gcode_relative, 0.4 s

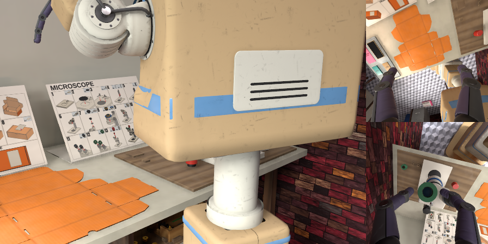R 404 -308 352, 11 -8 -99, -48 87 -12, 55, tips 0 -36 146, 0 36 147. L 350 291 438, 0 0 -100, 0 -100 0, 126, tips 0 75 146, 0 -74 147. Base. Camera -620 418 452, 88 -41 -24, -42 -91 1

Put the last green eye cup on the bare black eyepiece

T1 G91 G1 X-9.2 Y-4.0 Z13.8 A-0.3 B-0.1 C1.0 S56.0
